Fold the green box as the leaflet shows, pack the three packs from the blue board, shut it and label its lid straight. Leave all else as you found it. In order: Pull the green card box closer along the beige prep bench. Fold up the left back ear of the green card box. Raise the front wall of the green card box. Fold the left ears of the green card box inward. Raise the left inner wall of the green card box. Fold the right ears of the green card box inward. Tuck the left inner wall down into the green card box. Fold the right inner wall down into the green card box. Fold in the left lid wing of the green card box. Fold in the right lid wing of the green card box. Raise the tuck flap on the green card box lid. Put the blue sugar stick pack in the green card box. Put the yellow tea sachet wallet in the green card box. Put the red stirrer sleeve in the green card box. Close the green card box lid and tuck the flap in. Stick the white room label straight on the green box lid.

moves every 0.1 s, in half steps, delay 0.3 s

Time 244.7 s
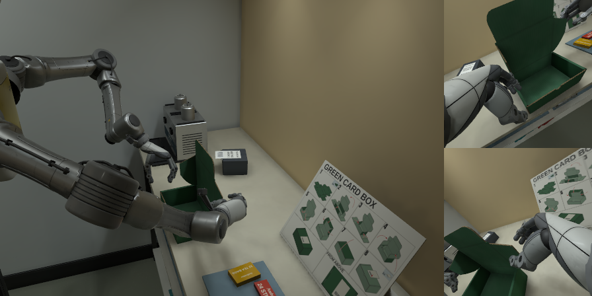C526 R500662494469540586594500534037t514525633i525577635m507577635r489577631e445589391 L441674550498596472402493484052t513483634i525415635m507415635r488415632e376583628

L507496480511536504500e539458470
L509496481512536503500
L507500482512534503500
L509498481512534503500
L507496482512536503500
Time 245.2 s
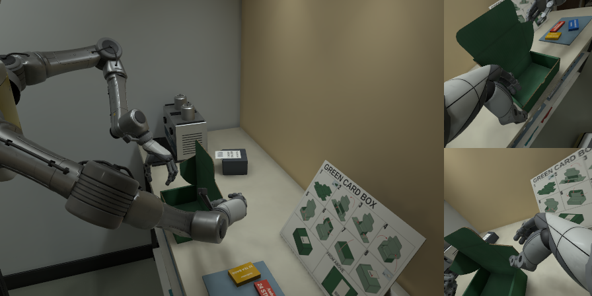C526 R501662494469540586594500534037t514525633i525577635m507577635r489577631e445589391 L442673545488598485402490516052t513483634i525415635m507415635r488415632e386572620

L507496480512536503500
L507496480512534503500
L509498481512534503500
L509498481512534503500
L509500481512534503500
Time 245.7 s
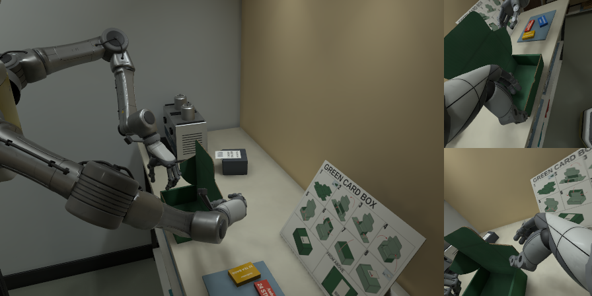C526 R501662494469540586594500534037t514525633i525577635m507577635r489577631e445589391 L444673540482598502412483545052t513483634i525415635m507415635r488415632e397560608

L526514484510528502500
L552538489505516502500
L550562496503506501500
L529578501
L509582505
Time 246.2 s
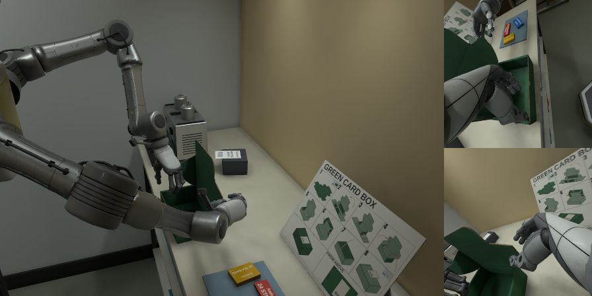C526 R500662494469540586594500534037t514525633i525577635m507577635r489577631e445589391 L451677536481597515427476564052t513483634i525415635m507415635r488415632e408554590

L500576504
L497562503
L498546501
L498532501
L496526502
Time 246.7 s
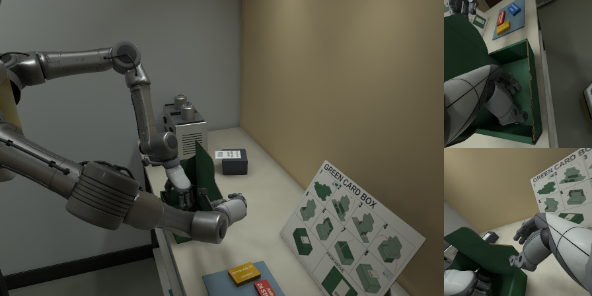C526 R500662494469540586594500534037t514525633i525577635m507577635r489577631e445589391 L456697536481597516428475565052t513483634i525415635m507415635r488415632e411573587

L493524503
L492524506i500496501m500498501
Li500494502m500496502
Li500493502
Rt500499500i500501500r500499500 Li500491502m500494502
